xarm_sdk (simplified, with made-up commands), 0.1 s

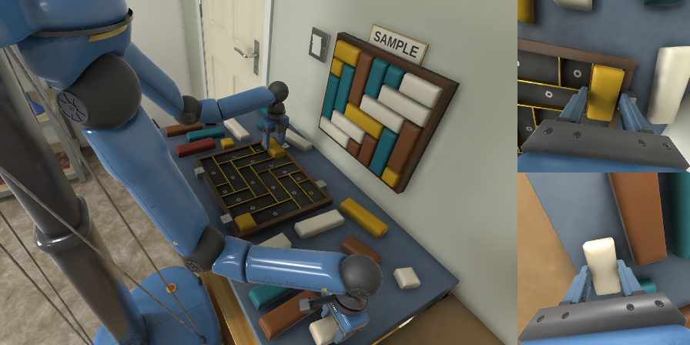R 406 -523 32, 0 0 -100, 11 99 0, 48. L 612 141 47, 1 0 -100, 100 1 1, 58. Base. Camera 99 -677 741, 36 66 -66, 89 -45 4
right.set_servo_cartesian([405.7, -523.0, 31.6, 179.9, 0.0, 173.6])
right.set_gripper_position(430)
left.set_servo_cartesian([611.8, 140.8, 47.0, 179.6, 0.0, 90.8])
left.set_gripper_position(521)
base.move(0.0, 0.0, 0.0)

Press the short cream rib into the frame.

right.set_servo_cartesian([405.6, -522.9, 31.6, 179.9, 0.0, 173.6])
right.set_gripper_position(343)
left.set_servo_cartesian([612.0, 140.9, 46.7, 179.7, 0.0, 90.8])
base.move(0.1, 0.1, 0.0)
